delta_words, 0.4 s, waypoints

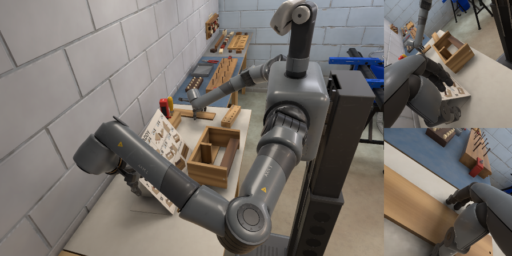R -37 877 1442, -5 100 4, 35 -2 94, 93, tips 17 -8 123, 29 101 125, 6 102 124, -17 101 122. L -188 550 525, 0 100 1, -45 1 -89, 40, tips 17 -19 123, 26 -75 125, 6 -75 125, -15 -75 121. Base. Camera 892, -5 57 82, 100 8 0

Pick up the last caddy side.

R down 1 close 11t500506500i500496500m500494500r500496500 L right 0 open 24t500514500i501486500m500485500r499486500 B500500500
